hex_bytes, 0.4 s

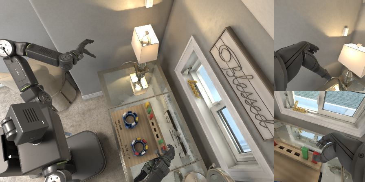R 259 1141 128, -15 86 48, 95 0 30, 30, tips 13 18 105, 20 60 105, 5 61 105, -8 34 55, -18 32 50. L -210 846 664, 71 62 34, 19 29 -94, 81, tips 13 10 103, 18 -89 104, 3 -90 105, -11 -90 102, -24 -88 86. Base. Camera 2045, 6 91 42, 100 -6 0

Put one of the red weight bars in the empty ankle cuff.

7787F18FD8157DF80CCD07FF86E8018017A2801800788801800800800800800800800800800800800800000800800800800800800800800800800800800800800800800800800
